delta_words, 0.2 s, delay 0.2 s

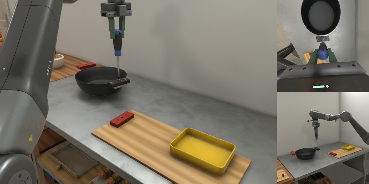R -82 167 910, 0 100 0, 77 0 64, 32. Base. Camera 1312, 0 41 91, 100 -1 0

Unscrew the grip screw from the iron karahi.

R left 1 down 2 near 1 ccw 52 close 9 B500500500
